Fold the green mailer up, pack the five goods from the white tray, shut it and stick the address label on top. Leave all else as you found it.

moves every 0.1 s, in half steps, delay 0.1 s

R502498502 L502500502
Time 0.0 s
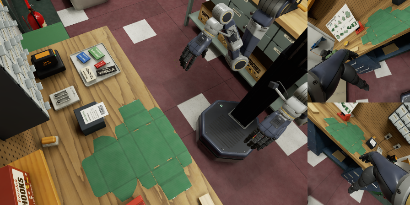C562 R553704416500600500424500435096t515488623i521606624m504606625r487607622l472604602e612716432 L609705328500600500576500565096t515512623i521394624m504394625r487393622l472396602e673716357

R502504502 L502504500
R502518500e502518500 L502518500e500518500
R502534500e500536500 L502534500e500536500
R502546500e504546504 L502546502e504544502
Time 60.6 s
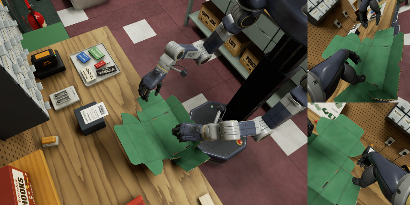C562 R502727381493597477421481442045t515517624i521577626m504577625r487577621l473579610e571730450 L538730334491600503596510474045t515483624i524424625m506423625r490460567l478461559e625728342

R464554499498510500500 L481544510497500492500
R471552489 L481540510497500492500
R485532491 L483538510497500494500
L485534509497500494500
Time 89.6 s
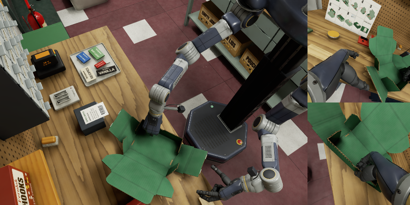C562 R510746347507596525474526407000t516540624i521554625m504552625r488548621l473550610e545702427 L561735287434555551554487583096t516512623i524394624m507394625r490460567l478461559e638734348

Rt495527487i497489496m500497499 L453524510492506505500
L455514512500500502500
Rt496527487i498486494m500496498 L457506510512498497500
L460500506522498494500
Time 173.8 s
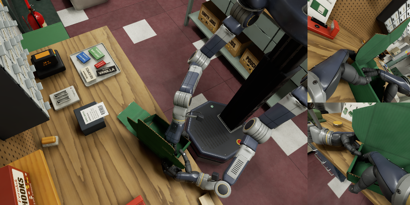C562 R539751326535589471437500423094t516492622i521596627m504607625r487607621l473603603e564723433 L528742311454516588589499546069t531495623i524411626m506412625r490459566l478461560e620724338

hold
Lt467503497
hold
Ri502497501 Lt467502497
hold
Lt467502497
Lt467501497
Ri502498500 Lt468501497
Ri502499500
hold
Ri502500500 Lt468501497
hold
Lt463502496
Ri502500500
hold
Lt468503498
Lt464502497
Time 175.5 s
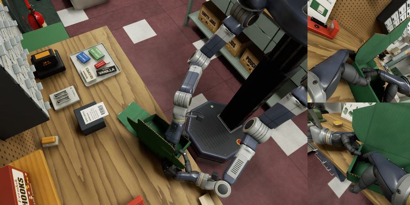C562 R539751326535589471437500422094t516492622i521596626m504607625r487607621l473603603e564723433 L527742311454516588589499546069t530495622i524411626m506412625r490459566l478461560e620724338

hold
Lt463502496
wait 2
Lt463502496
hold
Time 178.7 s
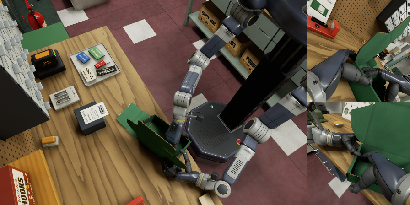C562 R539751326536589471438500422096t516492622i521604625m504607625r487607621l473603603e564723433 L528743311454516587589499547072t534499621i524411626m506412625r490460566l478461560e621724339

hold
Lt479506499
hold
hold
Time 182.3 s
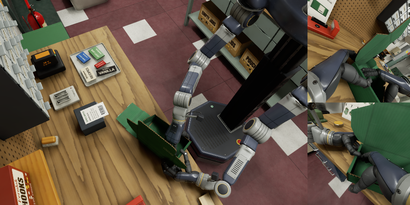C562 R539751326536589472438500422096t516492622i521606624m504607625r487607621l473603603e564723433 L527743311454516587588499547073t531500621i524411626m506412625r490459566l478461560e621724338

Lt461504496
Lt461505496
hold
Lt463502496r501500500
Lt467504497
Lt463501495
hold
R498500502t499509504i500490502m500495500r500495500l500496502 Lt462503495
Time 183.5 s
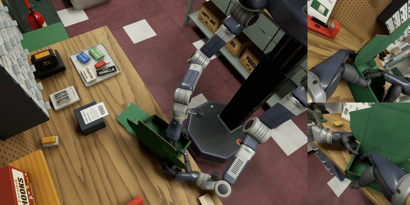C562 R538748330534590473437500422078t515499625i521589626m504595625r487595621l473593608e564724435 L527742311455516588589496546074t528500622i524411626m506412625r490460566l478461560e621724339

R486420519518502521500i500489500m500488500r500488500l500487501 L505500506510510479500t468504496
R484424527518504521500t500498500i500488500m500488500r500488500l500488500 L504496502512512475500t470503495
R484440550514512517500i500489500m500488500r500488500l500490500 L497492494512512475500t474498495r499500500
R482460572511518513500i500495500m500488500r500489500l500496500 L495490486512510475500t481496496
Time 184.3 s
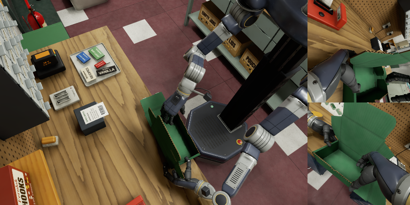C562 R529726353508599486423497436064t515493624i521571625m504573625r487572622l473573609e559721439 L530738305471513595585459532075t492501617i524411626m506412625r489460566l478461560e616714326

R481482584505526510500t500509499 L566476448t519494506
R479482584505526510500 L565472458496502498500t518493505
R479484580507522507500t500508499i500501500 L558462493490502495500t511496503
R479484576507522507500t500512500 L552452525483502493500
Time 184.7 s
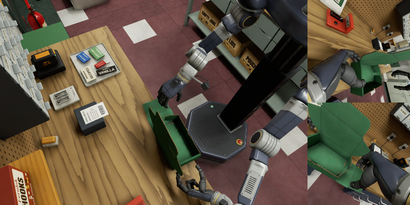C562 R524722369499599488414493450053t515502625i521569625m504571625r487571622l473573609e562725446 L542733295471514595585459532069t509496623i524411626m506412625r490460566l478461560e620714321

R479484578507522509500t500514500e504506526 L550446548479504492500t503500501
R477484580505524510500t500514500e504504528 L551440558477504490500
R478484574505522508500t500506500i500498500m500498500 L547444556479502492500
R483488562505518508500t501514498i500492498m500496499 L540452549483502493500
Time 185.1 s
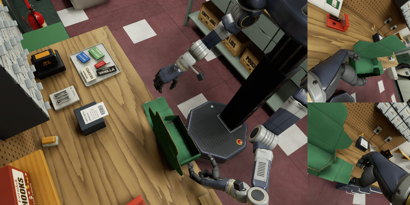C562 R518718388490599493406488467037t515518624i521570625m504571625r487571622l473573609e564726451 L554721304474533591583459538068t515494625i524411626m506412625r490460566l478461560e625722329

R489492537505512506500t500505500i500501500m499500500 L525470530490504495500
R497496512502504502500t500509499i500498500m500499500
R500500502t499498501i500505501m500502501 L500498502
hold
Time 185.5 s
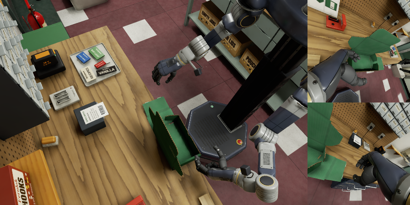C562 R516717395487599496405486473026t515527624i521567625m504569625r487571622l473573609e565727454 L559716309476539589582459540068t515494625i524411626m506412625r490460566l478461560e626724332

hold
Rm500501500 Lt500502500i500499500m500499500
Lt500506500i499493500m500495500r500502507l500500502
L502500502t500512500i498487500m499489501r498495533l502503519
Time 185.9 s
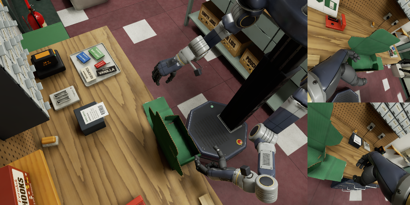C562 R516717395487599496405486473031t515524624i521570625m504570626r487571622l473573609e565727454 L559716309477539589582459540069t515495625i524411626m506412625r490460566l478461560e626724332

Lt500515499i498487499m498485500r497467553l498483543
Lt500512498i498494499m498487500r494436546l493447544
Li499496498r498441523l490437523
Lr501464502l495457502
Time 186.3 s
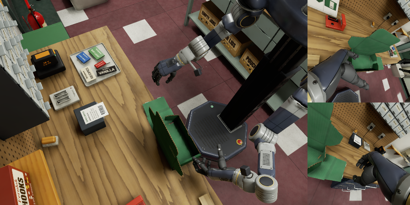C562 R516717395487599496405486473032t515524625i521570625m504571626r487571622l473573609e565727454 L559716309477539589582459540096t515510624i521399626m504397626r485431620l477445604e626724332

Li500494498r502487497l500481494
Ll501492496
Ll501495497
hold
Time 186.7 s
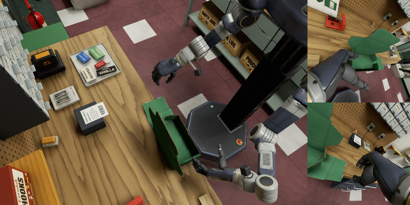C562 R516717395487599496405486473032t515524625i521570625m504571626r487571622l473573609e565727454 L559716309477539589582459540096t515512623i521397625m504394626r487394621l472398604e626724332

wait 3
L503496506490504499500t500490502i500504501m500504500r500506500l500505502
L503494510482508498500t500483502i500511501m500511500r500513500l500510505
L503494514476512496500t500484501i500510500m500511500r500513500l500511505
L503494516471512494500t500489500i500506499m500511500r500513500l499512503
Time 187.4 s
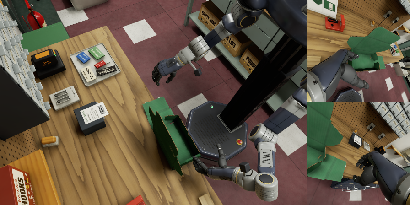C562 R516717394487599496405486473032t515524625i521570625m504571626r487571622l473573609e565727454 L559716310479545587583461540089t515504625i521402627m504399626r488400621l473404607e626724332

L505492516471512494500t500490500i500506499m500512500r500513500l500511501
L505494516471514494500t500487500i500510500m500512500r500513500l500511500
L503494516471514494500t500488500i500510500m500512500r500512500l500510499
L504494518471514494500t500490500i500510500m500512500r500512500l500505500
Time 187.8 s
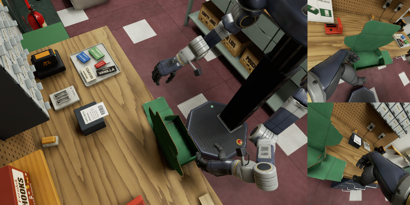C562 R516717395487599496405486473032t515524625i521570625m504571626r487571622l473573609e565727454 L560716313490563577585465540060t515489625i521413626m504414626r488417621l473419609e625723331

L506494518471514494500t500492500i500511500m500512500r500506500l500505500
L506494518471514494500t500498500i500511500m500506500r500505500l500504500
L504496518472514496500t500497500i500506500m500505500r500503500l500503500
L504496518472514496500t500498499i500502499m500502499
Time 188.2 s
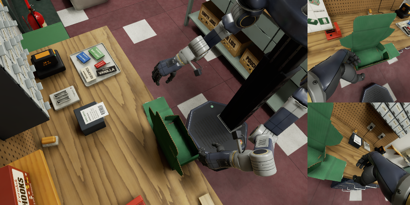C562 R516717395487599496405486473032t515524625i521570625m504571626r487571622l473573609e565727454 L561715316501579561588470538036t515478625i521427626m504428626r488427621l473427609e624722330

L506496518471512494500t501490498i500504499m500504499
L506496518471512494500t500497500i500503500m500501500e503494488
L506496518471514494500t500494499i500505500m500502500e508494481
L506496518471514494500t499504501i500499501m500500501e508492479
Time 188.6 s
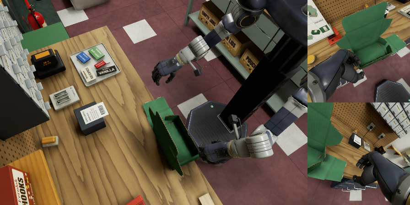C562 R516717395487599496405486473032t515524625i521570625m504571626r487571622l473573609e565727454 L562715319509590542590475535026t516472624i521432625m504431625r488430621l472428609e624721329

L504498518471514494500i500498500e505492484
L502500520471514494500m500499500e503494488
L498508522474512496500
L492518523476510496500
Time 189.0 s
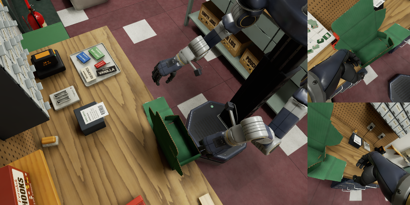C562 R516717395487599496405486473032t515524625i521570625m504571626r487571622l473573609e565727454 L563715321517596520593478531029t515475624i521431625m504431626r488430621l472428609e626720325

L480534526484508497500
L472546529490504499500
L470550527
L472548523
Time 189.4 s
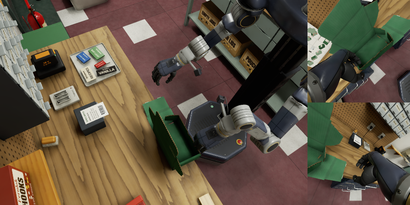C562 R516717395487599496405486473032t515524625i521570625m504571626r487571622l473573609e565727454 L559721325519598507594479528030t515476625i521431625m504431625r488430621l472428609e626722328

L472546521
R502498500 L476540518
L487524513
hold
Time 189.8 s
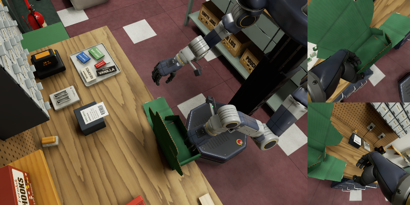C562 R516717395487599496405486473032t515524625i521570625m504571626r487571622l473573609e565727454 L552732331520598506594479528030t515476625i521431625m504430625r488430621l472428609e627724332

hold
hold
hold
hold
L502498498
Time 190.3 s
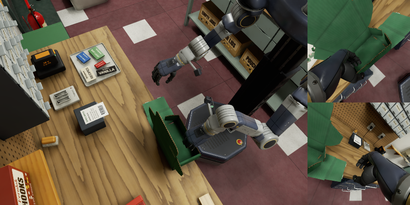C562 R516717394487599496405486473032t515524625i521570625m504571626r487571622l473573609e565727454 L551733331520598506594480528030t515476625i521431625m504430625r488430621l472428609e627725332

hold
hold
hold
L504510500t500494500i500505500m500505500r500504500l500505500
L504524500
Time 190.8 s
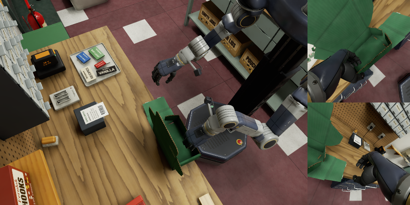C562 R516717394487599496405486473032t515524625i521570625m504571626r487571622l473573609e565727454 L551733331520598506594480528030t515476625i521431625m504430625r488430621l472428609e627725332

L504528502498500502500t500494500i500505500m500505500r500504500l500505500
L504528502t500495500i500505500m500505500r500504500l500505500
L502528502500502504500t500495500i500505500m500505500r500504500l500505500
L502528502t500495500i500505500m500505500r500504500l500505500
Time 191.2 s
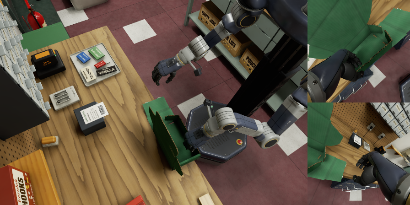C562 R516717395487599496405486473032t515524625i521570625m504571626r487571622l473573609e565727454 L552739331519598505594481528018t515469625i521437625m504436625r488435621l472434609e631727335

L502528502498500502500t500495500i500505500m500505500r500504500l500505500
L502524500t500495500i500505500m500505500r500504500l500505500
L504514500t500495500i500506500m500505500r500504500l500505500
L504504500500500502500t500495500i500506500m500505500r500505500l500505500
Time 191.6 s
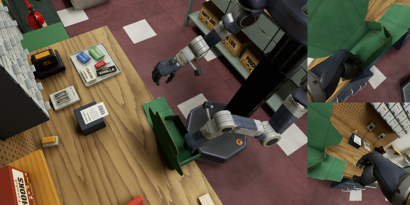C562 R516717394487599496405486473032t515524625i521570625m504571626r487571622l473573609e565727454 L552745331517598505594482528005t515463625i521443626m504443625r488440621l472441609e634730337

Li500501500m500505500r500505500l500505500
Lt501489496i500506497m500502499r500508500l501505500
Lt502478490i499512494m500503497
L498500498500502500500t504471484i499517492m501506495
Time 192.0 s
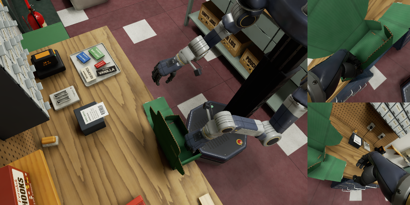C562 R516717395487599496405486473032t515524625i521570625m504571626r487571622l473573609e565727454 L552746331516599505595483528000t515461625i521445626m504447626r488446622l472447609e635730338

L480500482500510498500t503473486
R504500498500502498500 L461500465500522498500t503473487i499518493m500507497r501504498l500501500
R508510481499508494500 L456500460502530496500i498517493m500507497
R513520461501516488500 L460500459502534496500
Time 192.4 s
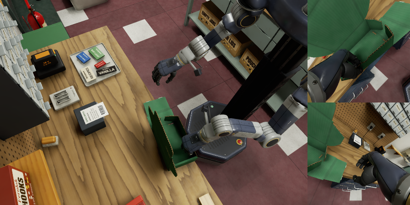C562 R516717394487599496404487474032t515524625i521570625m504571626r487571622l473573609e565727453 L547746327518598503596482520000t516459624i522445625m505447624r488450622l473449609e632727334

R520528448502522482500 L462500459500536496500
R521530442500524480500 L464500461500536498500
R523532438500524480500 L467500467500536496500
R523532440500526480500 L469500471498534496500
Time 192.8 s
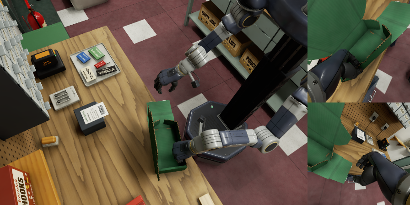C562 R520723384499600498401499488032t515524625i521570625m504571626r487571622l473573609e562724445 L539746318521598499597479494000t515459624i517446625m504448624r488451621l473449609e623719326

R521534440500526480500 L472500476498530498500m500505498r500501500
R521534442500524480500 L476500480500526498500
R520528448500522482500 L485502489500516496500
R516522458501518486500 L496504498498504496500t503472486i502518492
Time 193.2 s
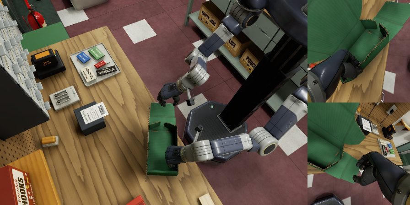C562 R525731371514599498401515508032t515524625i521570625m504571626r487571622l473573609e560720432 L532746312523597493593476471000t515459624i517446625m504448624r488452621l473449609e616711322

R510512477 L502504502498500498500
R504502496500502498500
Lt500472486i499517492m500504498r500502499
hold
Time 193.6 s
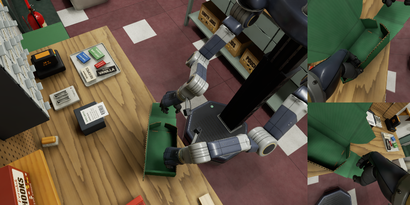C562 R528734364521598497404521516032t515524625i521570625m504571626r487571622l473573609e561718427 L531746311524597492592475469000t517459624i522445626m504449624r488452621l473449609e614709322

R500502500 L505504506
R489516493500496500500 Li494515494m501502499
R477530484500492500500
R470538483500490500500e490496505
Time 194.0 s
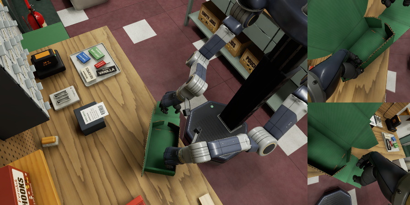C562 R526735364521598497403521515032t515524625i521570625m504571626r487571622l473573609e561718427 L531746311523597492592475470000t519460624i525446625m504449624r488453620l473449609e614710322

R470540481498490500500 Lt498472486i498516492m500504498r501503499
R476530474498494502500
R483518467500496502500
R491508463
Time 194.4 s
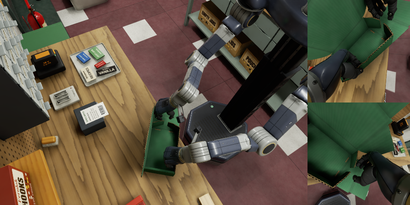C562 R520743359521598498403521508032t515524625i521570625m504571626r487571622l473573609e559717427 L531746311524597492592475469000t516459624i520446625m504448624r488452621l473449609e614710322

R497502462
R499498462498500500500
R499498466
R500498480
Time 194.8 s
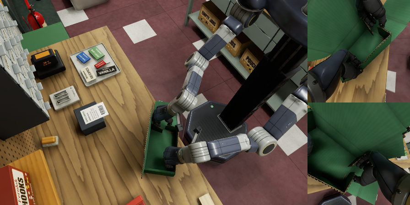C562 R519744351521598499403521508032t514524625i521570625m504571626r487571622l473573609e558713421 L531746311524597492592475469000t516459624i519445625m504448624r488452621l473449609e614710322

Rt501500500
hold
Lt499473487i500518493m501503499r500504498
R502494502t501495500i500504500m500504500r500503500l500503500
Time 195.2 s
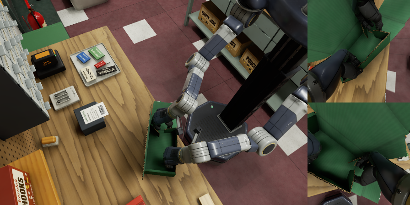C562 R519744348521598498403521507031t515524624i521570625m504571626r487571622l473573609e558712419 L531746311524597492592475469000t516459624i519445625m504448624r488453621l473449609e614710322

R504470504t501485500i500515500m500512500r500512500l500511500
R508440505500498500500t501481499i500519499m500513499r500512500l500513500
R511426511498494502500t501483499i500517499m500509500r500510500
R511428515497486506500t500494499m500504500 Lt500473487i503518492m500504498
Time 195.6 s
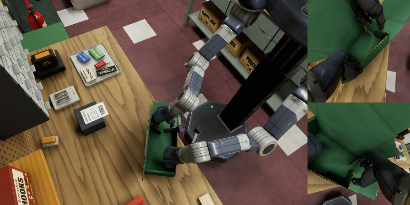C562 R519738349521598498402521507055t515512625i521582625m504580625r487581622l472583610e557710418 L531746311524597492592475469000t514459624i516446625m505448625r487453621l473449609e614710322

R510452521495478508500t499502500i500501500
R508476525491470511500t499505501i500495501
R506488528491468511500i500494501e498528550
R506488526491468513500
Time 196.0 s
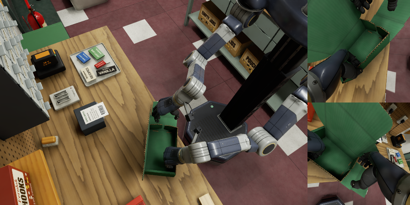C562 R521727353515599496401514491064t515507624i521589625m504584625r487585622l473587609e556712423 L531746311524597492592475469000t515459624i519445626m504448624r487453621l473449609e614710322

R506488526491468513500t500501500i500498500
R508490527491468511500
R506490528489468511500
R506488526489468513500
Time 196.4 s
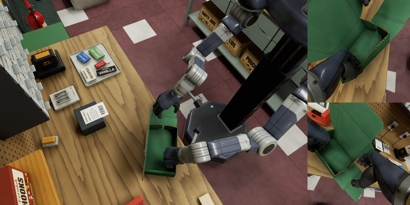C562 R522725357508599493405505469060t515509625i521585625m504584625r487585622l473587609e557718434 L531746311524597492592475469000t515459624i519445626m504448624r487453621l473449609e614710322

R506488526491468513500
R506490528491468513500 Lt499473487m500503499
R506490528489468513500
R506488526489468513500
